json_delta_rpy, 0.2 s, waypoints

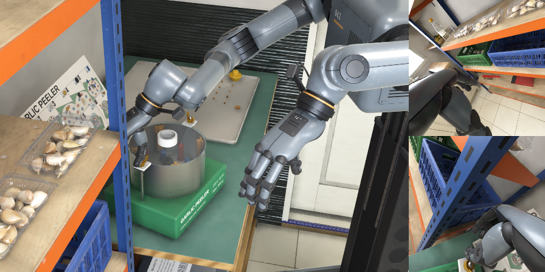R 667 98 206, 0 1 -100, 97 23 1, 30, tips 21 26 123, 26 72 125, 6 72 125, -13 40 67. L 426 434 383, 0 -1 -100, -87 -50 1, 96, tips 17 13 122, 29 -106 123, 6 -107 125, -18 -107 121. Base. Camera 693 1152 958, -16 -83 -54, -98 17 3

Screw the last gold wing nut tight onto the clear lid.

{"right": {"position": {"x": 6.3, "y": -15.0, "z": -0.1}, "rotation": {"roll": -0.5, "pitch": -0.1, "yaw": -0.1}, "grip": 0.16, "thumb": {"thumb_x": -10.0, "thumb_y": 7.8, "thumb_z": -2.5}, "index": {"index_x": -0.5, "index_y": -0.2, "index_z": 0.1}, "middle": {"middle_x": 0.0, "middle_y": 0.6, "middle_z": 0.0}, "ring": {"ring_x": 0.0, "ring_y": 0.0, "ring_z": 0.1}}, "left": {"position": {"x": 2.0, "y": -3.1, "z": 0.6}, "rotation": {"roll": 0.2, "pitch": 0.1, "yaw": -0.1}}}
